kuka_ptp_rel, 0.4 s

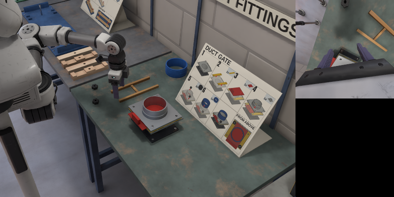R joints -78 101 78 129 75 92 -8, 594 70 133, 1 0 -100, 71 70 0, 74. Torso joints 629. Base. Camera 88 -928 1030, 42 64 -65, 84 -54 1

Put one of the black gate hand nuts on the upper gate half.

PTP_REL {A1 -16.76, A2 -2.46, A3 5.51, A4 4.33, A5 5.61, A6 -2.96, A7 -11.68}
GRIP(49.9)
